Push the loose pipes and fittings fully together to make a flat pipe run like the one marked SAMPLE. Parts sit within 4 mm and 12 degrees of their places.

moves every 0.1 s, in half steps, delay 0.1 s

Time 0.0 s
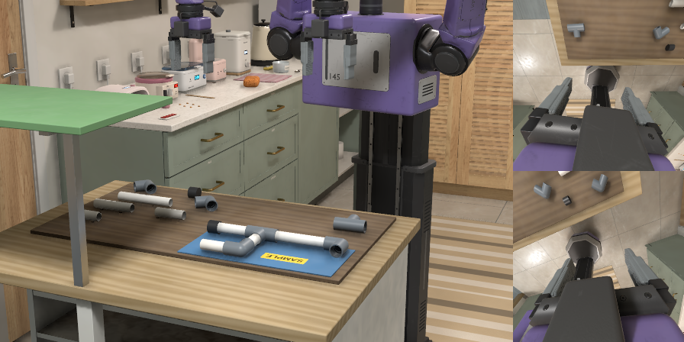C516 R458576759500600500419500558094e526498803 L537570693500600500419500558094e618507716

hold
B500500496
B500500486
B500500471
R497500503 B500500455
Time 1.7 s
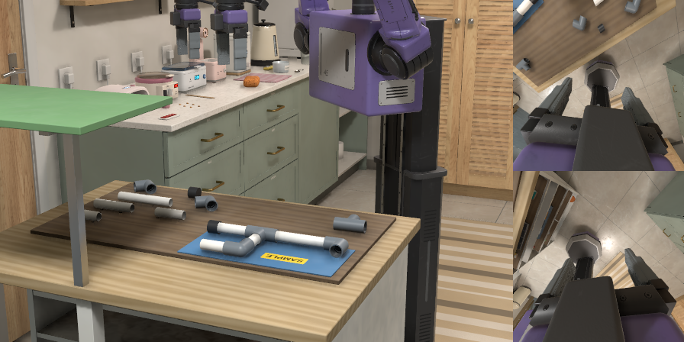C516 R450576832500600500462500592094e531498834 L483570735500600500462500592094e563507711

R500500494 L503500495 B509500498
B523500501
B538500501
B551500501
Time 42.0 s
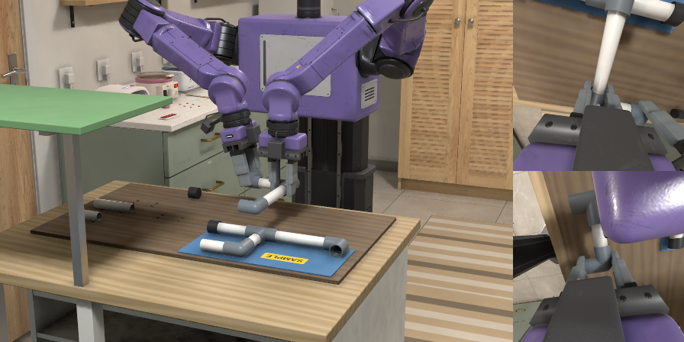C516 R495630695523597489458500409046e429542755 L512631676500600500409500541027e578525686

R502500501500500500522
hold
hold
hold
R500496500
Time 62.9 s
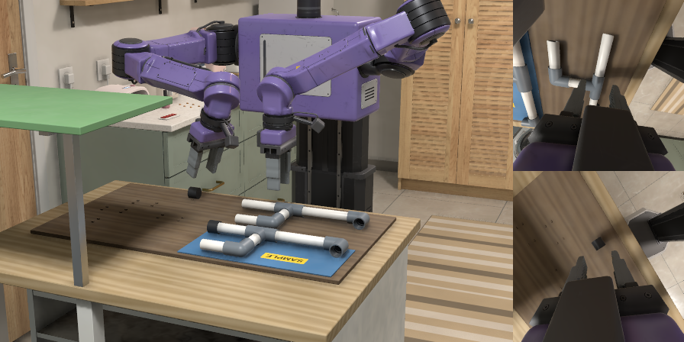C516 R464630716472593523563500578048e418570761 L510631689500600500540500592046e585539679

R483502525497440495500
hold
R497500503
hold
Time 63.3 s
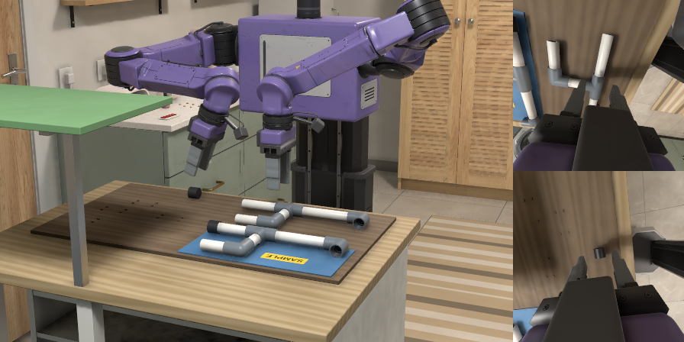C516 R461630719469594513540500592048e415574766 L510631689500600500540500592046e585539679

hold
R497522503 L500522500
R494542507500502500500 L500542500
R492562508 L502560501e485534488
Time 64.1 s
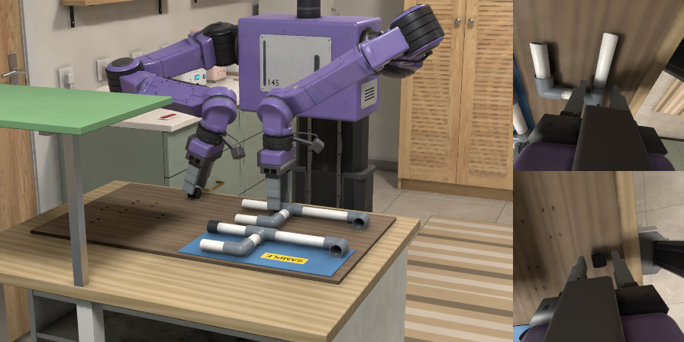C516 R460643720469594515542500591048e415584769 L510644688500600500541500591046e581546676

R501512502500500500460 L502512501500500500460
R500502500500500500460 L500502500500500500460
R502500501500500500469 L500500500500500500468
L500500500
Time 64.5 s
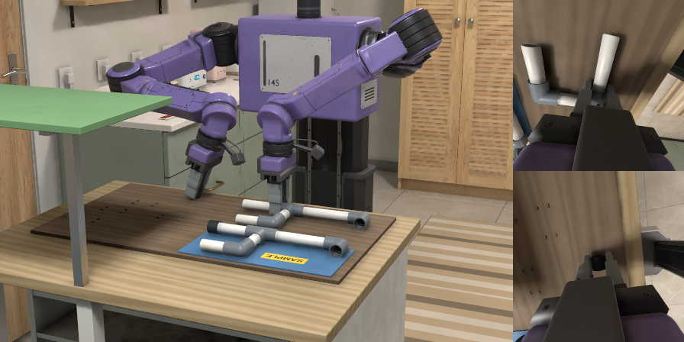C516 R460644720469594515542500591026e416585769 L510646688500600500541500591027e580546676

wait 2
R502496501
R502470501
R502444499500508500500
R507434496500540500500
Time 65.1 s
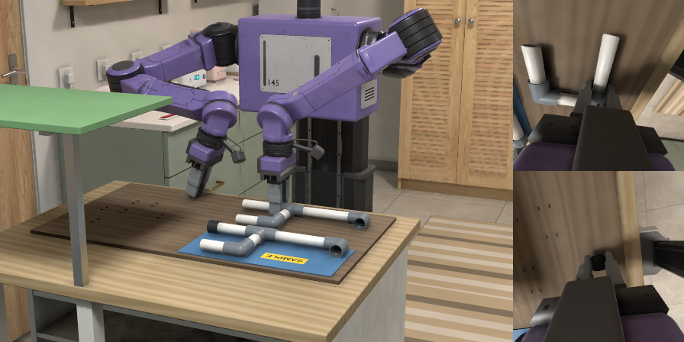C516 R460640720469594515543500590026e415581768 L510646688500600500541500591027e580546676

R515446491500576500500e505438472
R522468487500602500500e512450470
R525486484500610500500e512468476
R527498484500612500500e508478486
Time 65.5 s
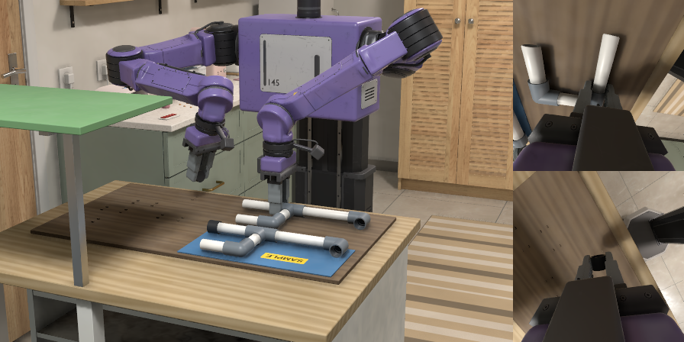C516 R463633719480594528582500557026e416572763 L510646688500600500541500591027e580546676

R527500484500612500500e504484493
R529502483500614500500e498486501
R528500480500612500500e494488507
R528502479500612500500e491492512
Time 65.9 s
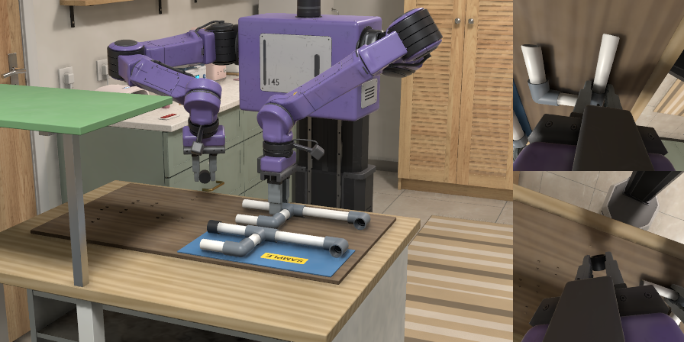C516 R468634716503594534600500491026e417569763 L510646688500600500541500591027e580546676

R527500476500612500500e487496519
R528500474498612499500e483496525
R526500474498612499500e483494526
R524500473499612502500e482496528
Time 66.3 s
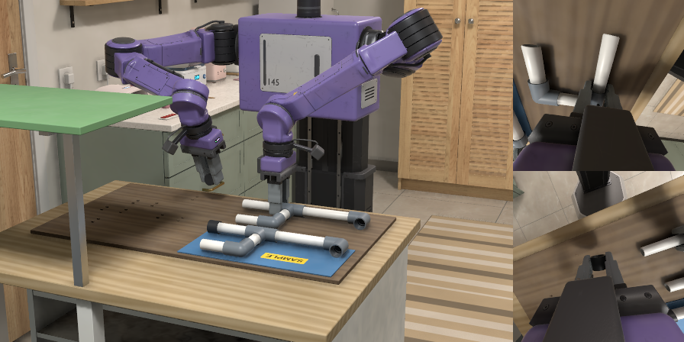C516 R473634711524594524571500430026e414568766 L510646688500600500541500591027e580546676

R524500471500614500500
R522502471500614500500
R520504470498612499500e485486525
R518514470500610500500e489490518
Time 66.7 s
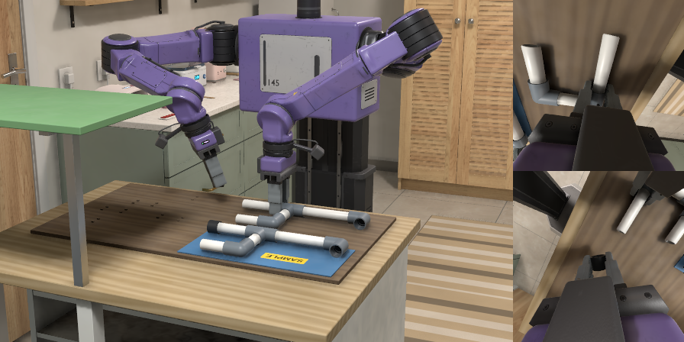C516 R477634706534594504510500400026e411566771 L510646688500600500541500591027e580547676

R516528471500604500500e494496509
R511546480500576500500e502508501
R506558491498542499500
R502546499
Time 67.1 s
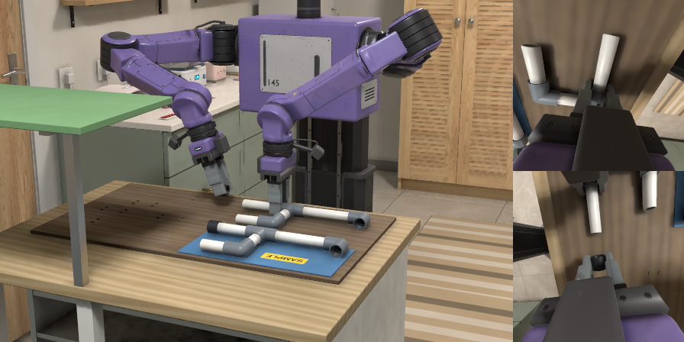C516 R479641702531594487461500408026e411567772 L510646688500600500541500591027e580546676

hold
hold
hold
R514500495
R526502488
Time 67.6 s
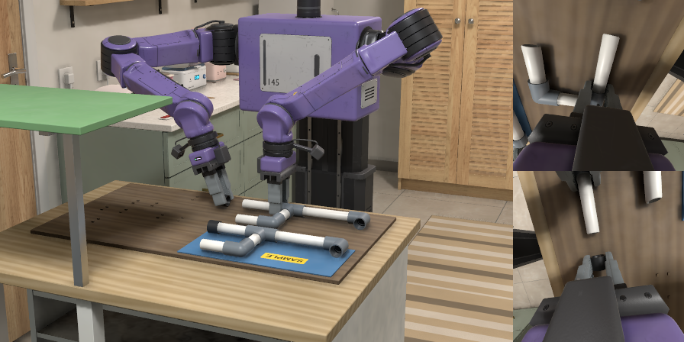C516 R479644702531594486459500409026e411568771 L510646688500600500541500591027e580546676

R536504483502500501500
R536502483
R533502486
R528500489
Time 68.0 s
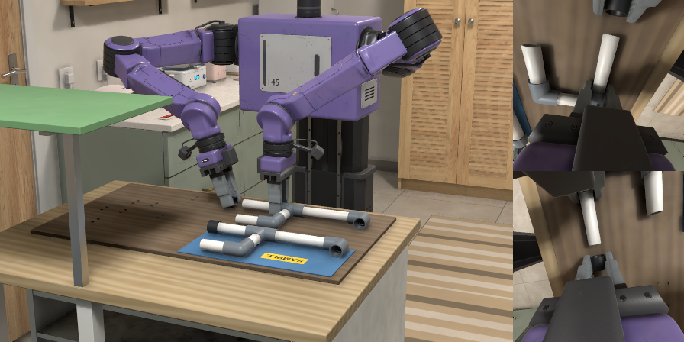C516 R485644699531594487459501409026e415568765 L510646688500600500541500591027e580546676

R525500490
R523500490e513510483
R523500492e513506483
R521500491e509510488
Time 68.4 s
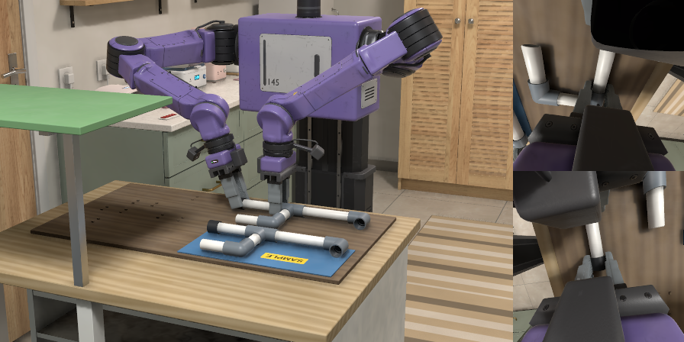C516 R490645697531594487460500409026e417569762 L510646688500600500541500591027e580546676

R519500492e509504488 L498500501
R512500493499500498500e506504493 L498500501501500502500
R509502496 L495500503
R509500498
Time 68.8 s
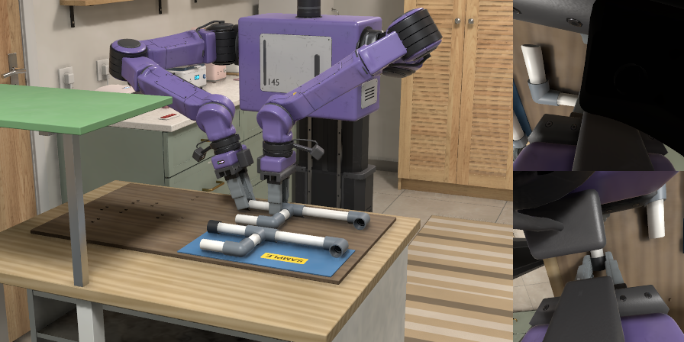C516 R493645696531594486459500409026e418569761 L510646688500600500541500591027e580546676

hold
hold
R506500500 L498500501
R504500501 L499500502500500500500
R502500501500500500500
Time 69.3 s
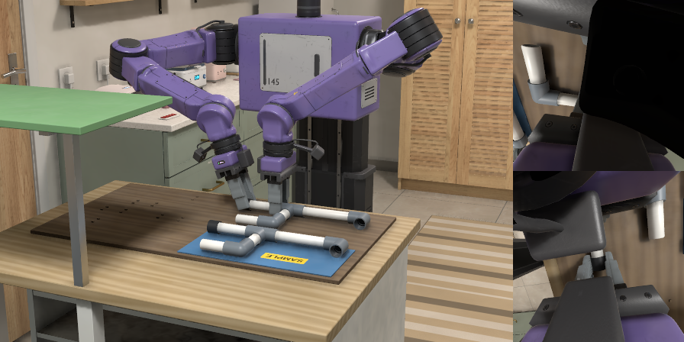C516 R493645696531594486459500409026e419569760 L510646688500600500541500591027e580546676

hold
hold
hold
R502500501500498500521 L498500501500500500519
hold
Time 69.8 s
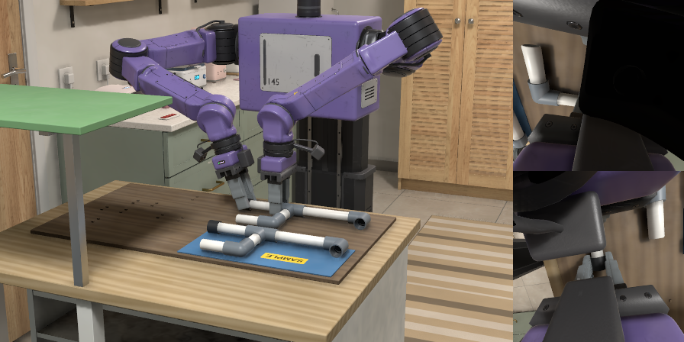C516 R493645696531594486459500409027e419569760 L510646688500600500541500591027e580546676

L500500500
hold
R500486500 L502486501
R500460500 L500464500
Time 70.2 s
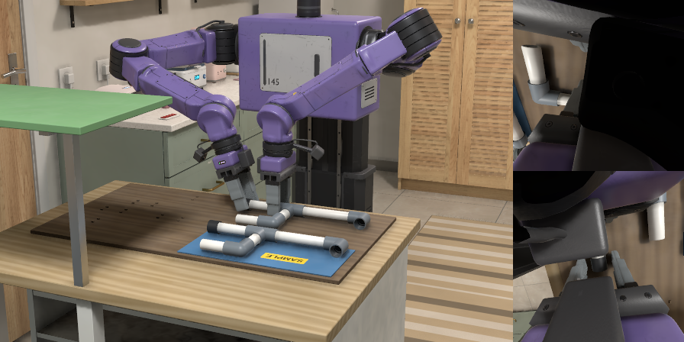C516 R493645696531594487460500408047e419569760 L510646688500600500541500591046e580546676

R493428502e491464512 L507436498e528472510
R483402508e484452523 L519414492e550462513
R469390515e476450537 L540406484e574462517
R455388521e470448550 L559410474e591466522
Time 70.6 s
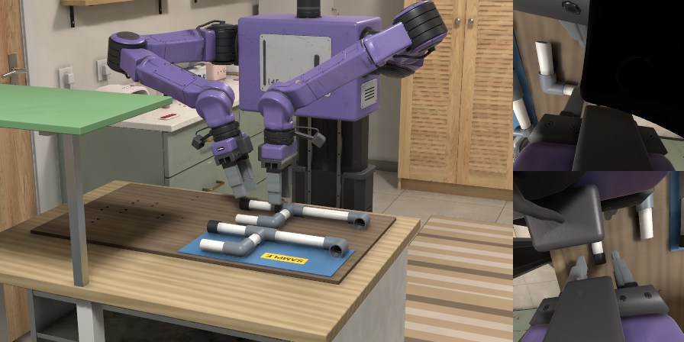C516 R491632697531594486460500408047e416561764 L512635688500600500540500591046e588540678

R450402524e471456554 L575420466e603478525
R453422521e477466550 L582428464e606486530
R467448514 L578438465e598496530
R481474508 L565452472
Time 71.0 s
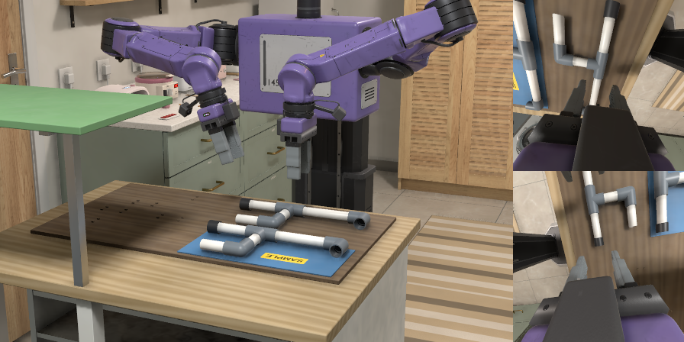C516 R483615701531594486460500408047e412554772 L525620682499600500541501591046e606537683

R493490502 L544468481
L523484490
hold
hold
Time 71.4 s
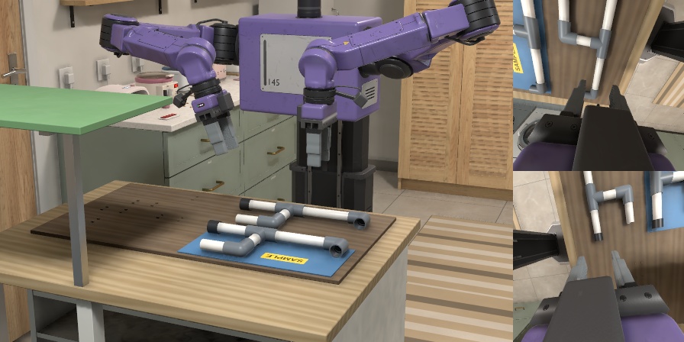C516 R482613701531594487460500408047e411554773 L532615679500600500541500591046e613537686

hold
hold
hold
hold
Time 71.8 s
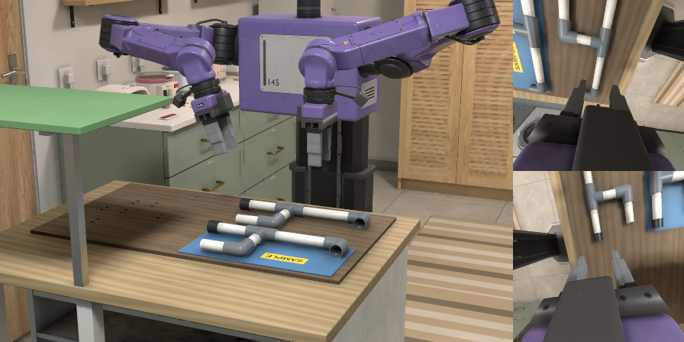C516 R482613701531594487460500408047e411554773 L532615679500600500541500591046e613537686

hold
hold
hold
hold
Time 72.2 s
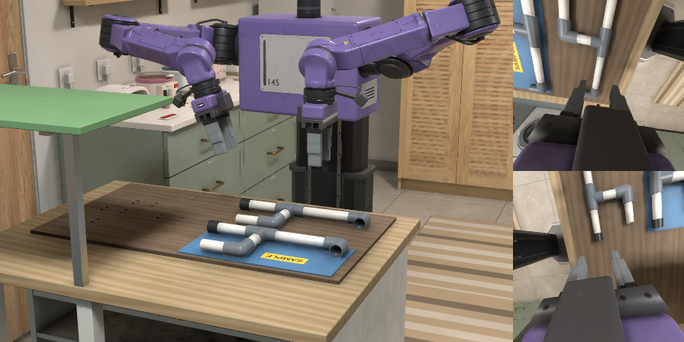C516 R482613701531594487460500408047e411554773 L532615679500600500541500591046e613537686

hold
hold
hold
hold
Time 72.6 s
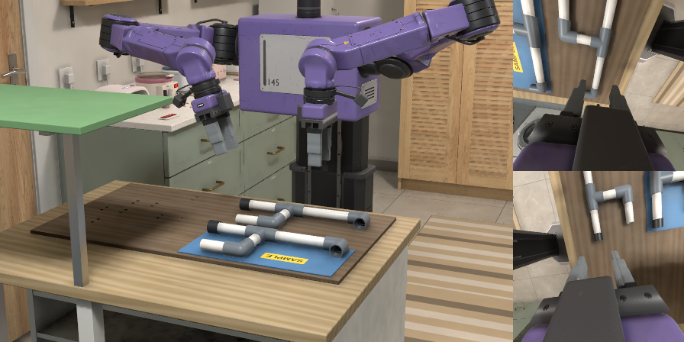C516 R482613701531594487460500408047e411554773 L532615679500600500541500591046e613537686

done
